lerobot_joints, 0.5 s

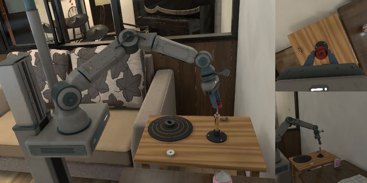R joints -41 60 -50 71 -140 -52 17, 731 141 937, 26 -13 -96, -41 -91 1, 42. Torso joints 535. Base. Camera 571 -911 1519, -18 89 -42, 98 14 -12
{"j1.pos": -40.8, "j2.pos": 60.1, "j3.pos": -49.9, "j4.pos": 70.9, "j5.pos": -140.1, "j6.pos": -52.3, "j7.pos": 16.6, "grip.pos": 39, "t1.pos": 535.2, "forward.pos": 0.0, "left.pos": 0.0, "turn_left.pos": 0.0}

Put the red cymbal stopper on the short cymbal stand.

{"j1.pos": -40.3, "j2.pos": 63.4, "j3.pos": -48.1, "j4.pos": 72.0, "j5.pos": -137.9, "j6.pos": -48.2, "j7.pos": 15.6, "grip.pos": 30, "t1.pos": 535.2, "forward.pos": 0.0, "left.pos": 0.0, "turn_left.pos": 0.0}
